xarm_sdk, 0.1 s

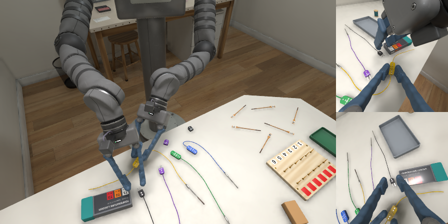R 791 -123 847, 53 18 -83, 13 -98 -13, 26. L 697 -107 830, 66 -43 -62, -55 -84 -1, 14. Camera 1042 -61 1381, -69 10 -72, 14 99 -1
right.set_servo_cartesian([790.6, -123.2, 846.7, -171.4, -32.7, 3.1])
right.set_gripper_position(178)
left.set_servo_cartesian([696.8, -107.1, 830.5, -179.3, -51.9, -33.8])
left.set_gripper_position(98)

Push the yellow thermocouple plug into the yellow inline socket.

right.set_servo_cartesian([800.9, -111.0, 833.2, -177.3, -38.4, 16.1])
left.set_servo_cartesian([696.6, -105.1, 807.3, -179.7, -52.0, -31.5])
left.set_gripper_position(0)
